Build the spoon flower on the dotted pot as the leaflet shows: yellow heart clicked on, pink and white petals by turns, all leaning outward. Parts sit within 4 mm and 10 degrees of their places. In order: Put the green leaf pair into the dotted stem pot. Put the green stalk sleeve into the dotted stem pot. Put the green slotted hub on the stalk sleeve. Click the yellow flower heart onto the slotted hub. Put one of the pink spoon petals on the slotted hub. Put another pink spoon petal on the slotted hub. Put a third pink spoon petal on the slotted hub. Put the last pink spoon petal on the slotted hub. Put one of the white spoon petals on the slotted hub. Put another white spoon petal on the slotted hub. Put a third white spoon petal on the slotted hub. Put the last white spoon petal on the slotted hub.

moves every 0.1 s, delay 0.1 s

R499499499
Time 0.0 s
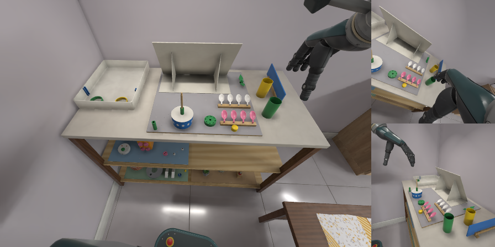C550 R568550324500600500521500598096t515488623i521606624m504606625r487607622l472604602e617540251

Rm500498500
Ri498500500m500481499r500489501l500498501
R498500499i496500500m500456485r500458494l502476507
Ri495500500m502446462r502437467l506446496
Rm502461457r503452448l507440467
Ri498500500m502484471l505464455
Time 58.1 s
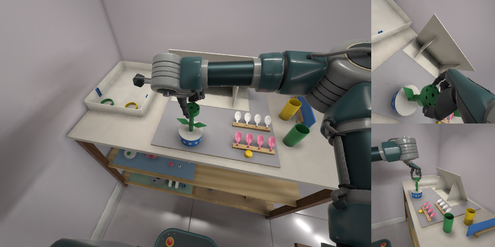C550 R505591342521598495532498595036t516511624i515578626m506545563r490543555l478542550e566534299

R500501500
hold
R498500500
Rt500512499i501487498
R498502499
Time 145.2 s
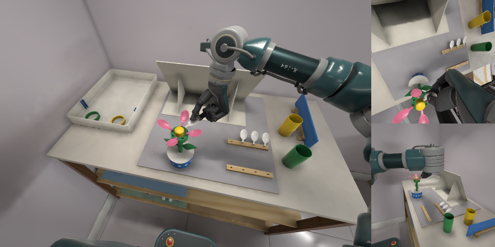C550 R508586325434567466566574516000t516538624i517553625m507545563r490543556l478542551e590542288

R501505499503497503500
R500504499500499502500
hold
hold
hold
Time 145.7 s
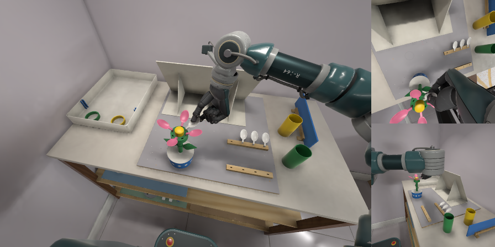C551 R509588325432565465562576520000t516538624i517553625m507545563r490543556l478542551e591544287

R499500499
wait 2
Rt501505498i500495498
Rt500501500i500499500
Rt500499500i500501500
Rt500499500i500502500
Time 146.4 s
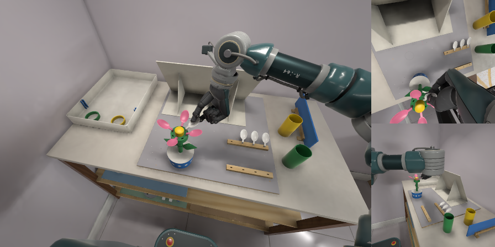C550 R509588325432565465562576520000t516536624i517554626m507545563r490543556l478542551e591544287

Rt500498500i500502500
Rt500498500i500503500
Rt500494500i499509500m500499504r500499502l500498503
Rr500498506l500499503
Ri498506500m500499507l501498506
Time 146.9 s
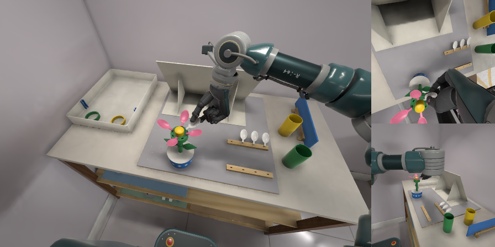C550 R509588325432565465562576520006t516531624i517560625m507544565r490542558l478541552e591544287

Rm500500505l500499503
Rt499500500m500501504r500500502l500500503
R499499500m500500502r500500502l500500502
R502496501m499500502
R507490504m499500502r500500502
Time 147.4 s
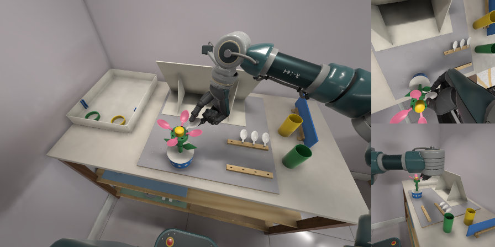C550 R509588325432565465562576520010t515529624i515564626m507544571r490541563l478540557e591544287

R514483507501499500500m500500502r500500502l501500501
R520475510501497500500
R527484513502492498500m500500501e505489494
R532506516503485497500l500499501
R535526517504479496500
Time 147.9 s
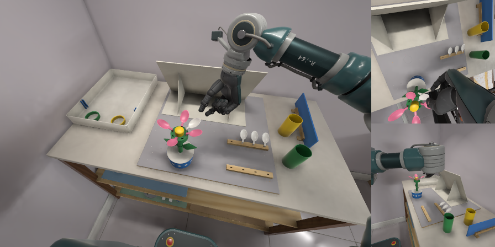C550 R519580330436566462561574526010t515529624i515564626m506544574r490541566l479540559e594540284

R537533516505477496500
R537534516506476496500
R536534515507476496500
R536533515507477497500
R536533515507477497500
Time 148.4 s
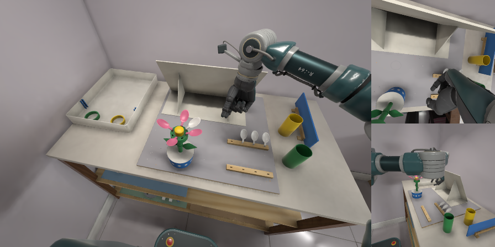C551 R537595337457573447551568552010t515529624i515564626m506544574r490541566l479539560e596546283

R536533515508477498500
R536533515508477499500
R534533513507479499500
R529532512506481499500
R520528508505486500500
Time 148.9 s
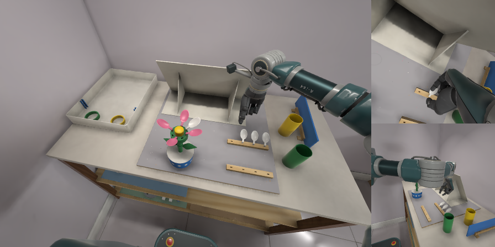C550 R558614344483581443525559577010t515529624i515564626m506544574r490541566l479539560e599554279

R510524504503493500500
R502516500
R499508499
R499501499501500500500
hold
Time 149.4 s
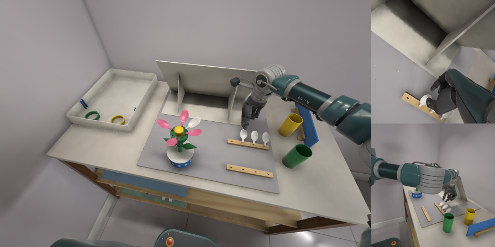C551 R563623346488582445518557581010t515529624i515564626m506544574r490541566l479539560e600558279

hold
R498499500
hold
hold
hold
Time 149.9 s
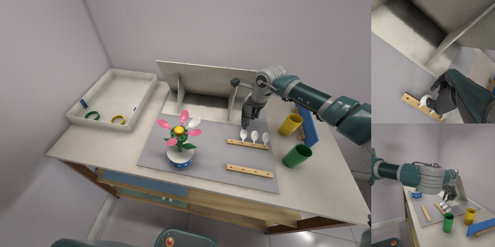C551 R563623346488583445517556581010t515529624i515564626m506544574r490541566l479539560e600558279

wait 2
R499505493
R499511488
R499514486
R499511489500500499500
R498506493
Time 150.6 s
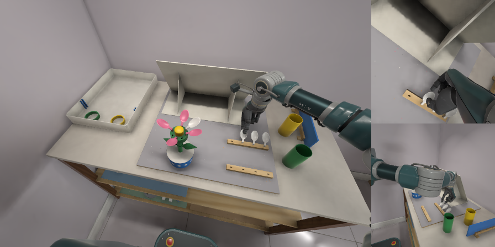C550 R563628342489583445518556581010t515529624i515564626m506544574r490541566l479539560e602560276

R498502497
hold
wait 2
Rt500504500i500495500
hold
Rt500504500i501494500
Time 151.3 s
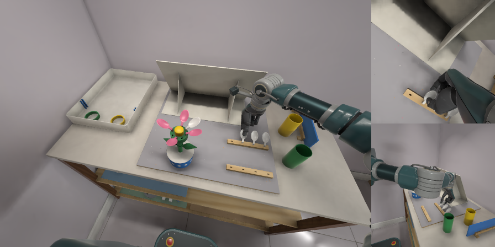C550 R563628341489583445518556581005t515532624i515561626m506544574r490541566l479539560e602560276

Rt500503500i501494500
Rt500503500i501494500
Rt500503501i500494500
Rt500503500i500495499
hold
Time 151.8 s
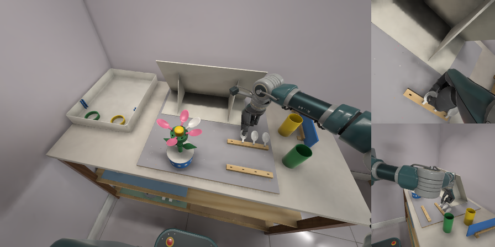C550 R563628342489583445518556581000t515535625i516554626m506544574r490541566l479539560e602560276

Rt501507497i501493497m500500498r500500499l500501498
Rt501511496i502489496m500500497r500500497l501500497
Rm500500497l501500497
Rt501511496i502489496m500500497r500500497l501500497
Rm500500497r500500497
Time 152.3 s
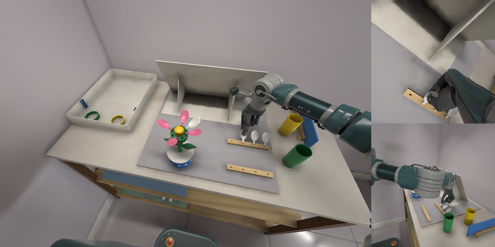C550 R563628341489583445518556581000t515536624i517552625m506544570r490540562l479539556e602560276

Rm500500497l500500498
Rm500500497r499500497l500500498
R499498500
R499490500m500500497r500501497l500501498
R498479500500499500500e501489500
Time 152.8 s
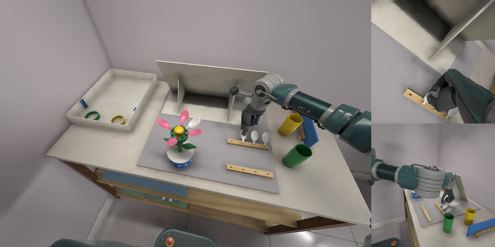C550 R563628341489583445518556581000t515536624i517552625m506544566r490540559l479539553e602560276

R490468499500497501500m500500497r500501498l500501498e500483502
R481463496499495501500
R470460495498493502500
R463459494498491503500m500501499r500501499l500501499
R460460494498489503500
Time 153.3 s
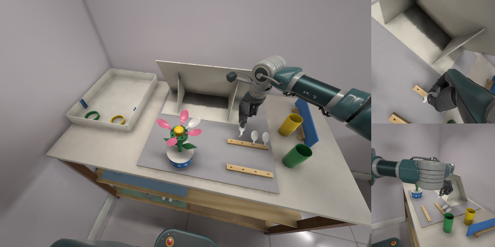C550 R553609340491582443509558581000t515536624i517552625m506544563r490542556l478541551e600551279

R460460493497489503500
R460459493497489503500
R459459494497490503500
R459460494497490502500
R459460494497490502500
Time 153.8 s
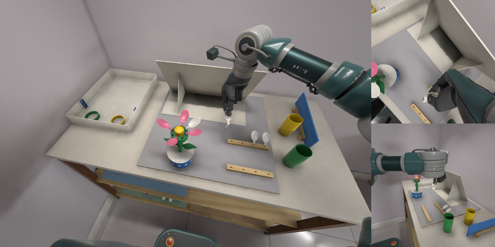C550 R533589338499579438491561578000t515536624i517552625m506545563r490542556l478542550e591543287

R459460493497489503500t502511497r499501500
R459460493497489503500
R459460493496489502500
R458461493496489502500
R455467493496489502500e462481514
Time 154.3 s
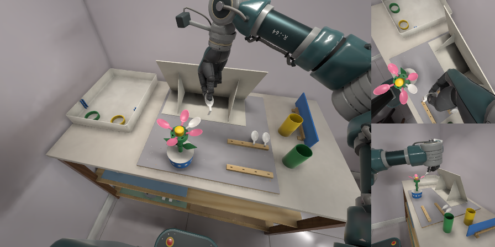C551 R515571335507576435475565572000t515536624i517552625m506545563r490543556l478542550e579536294

R452476493496488502500e458476512
R454500493496489502500e463489511
R459524493497490502500
R469539494497492501500
R478540496498494501500t503512496i501491497
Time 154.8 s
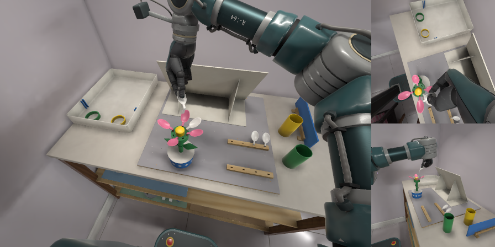C551 R493572332518571432460568561000t515536624i517552625m506545563r490543556l478542550e560533301

R488534497
R495525498
R498513499
R499505499
hold
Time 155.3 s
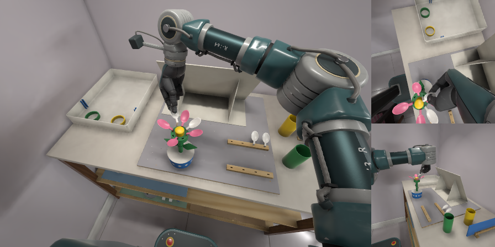C551 R490582332519571432458568559000t515537624i517552626m506545563r490543556l478542550e558539302

hold
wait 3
R499502500502502496500
R498505501504504493500
R497505500503503494500
R498503500
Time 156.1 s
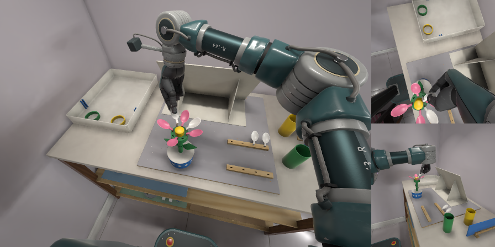C551 R490584332521572434464569563000t515537624i517552626m506545563r490543556l478542550e556538302

R500502499
hold
R500501499
hold
R499501499501500498500
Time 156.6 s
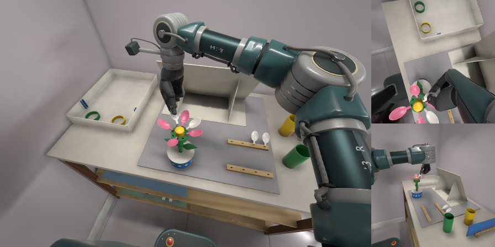C551 R490585332521572434465569563000t515537624i517552626m506545563r490543556l478542550e556538302

R498500498502500496500
R497500497503500493500
R496501497504500492500
R495502497504500492500
R495502497504500493500
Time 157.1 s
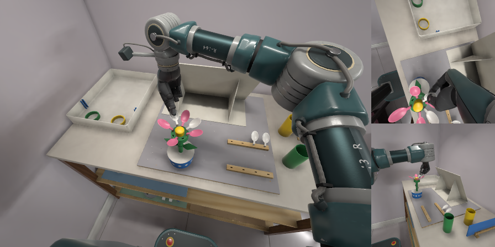C551 R489586332529572437472569567000t515537624i517552626m506545563r490543556l478542550e553535303

hold
hold
hold
R499502500500501498500
R498504500499502497500
R498505500
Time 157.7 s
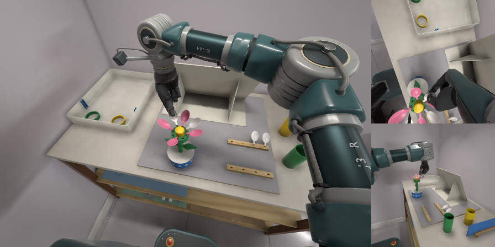C551 R488586332532572438476569568000t515537624i517552626m506545563r490543556l478542550e549534303

R499505500498500499500
hold
R499501499
hold
hold
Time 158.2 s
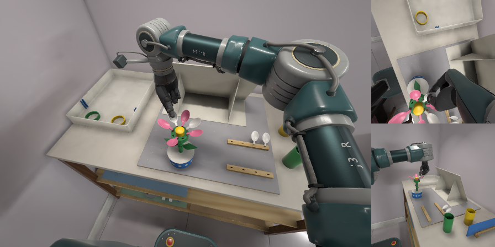C551 R488588332533570437477571567000t515537624i517552626m506545563r490543556l478542550e549535303

hold
Rt501509497i501493497
Rt500503499i500498499
Rt500499500i500501500
Rt500499500i500501500
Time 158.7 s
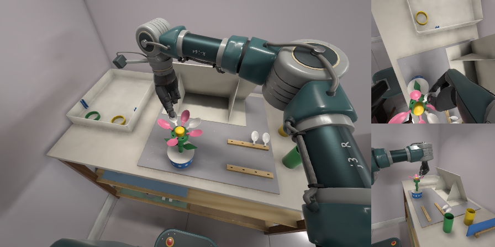C551 R488588332533570437477571567000t515535624i516553626m506545563r490543556l478542550e549535303

Rt501498500i500502500
Rt501498500i500502500
Rt500495500i499507500m500500502r500499501l500499501
Rt500494500i499510500r500499502l501497503
Rt500496500i499508500m500499507r500498506l500499504
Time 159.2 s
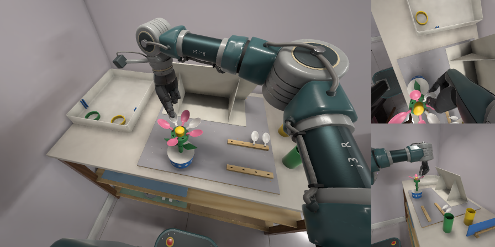C551 R488588332533570437477571567007t515530624i516560625m506545564r490542557l478540552e549535303

Rt500499500m500497506r500499504l501499503
Rm500499506l501500505
Rm500500505r500500502
R499498500l500500503
R496493504r500500502l500500502
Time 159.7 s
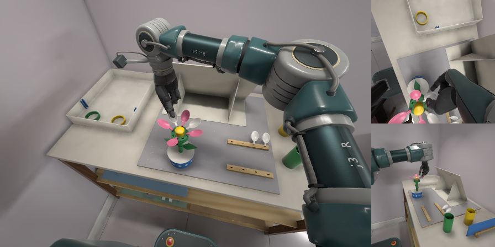C551 R488588332533570437477571567010t515529624i515564626m506543573r490541563l479539558e549535303

R494486509r500500502
R496475514500501500500r500500502
R503470515501502500500r500500502
R522479512502506501500
R542494507502509502500r500499501
